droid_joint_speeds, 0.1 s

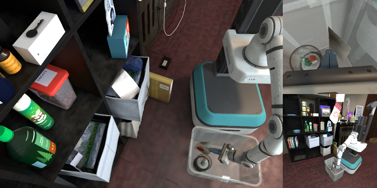R joints -1 107 70 120 -53 -1, 403 -145 157, -36 -70 -62, -88 47 -2, 0. Torso joints 248. Camera 736 -510 1438, -49 -7 -87, -6 100 -5

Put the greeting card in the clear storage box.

[0.01, 0.01, -0.01, -0.01, 0.00, 0.00, 1.00, 0.001]
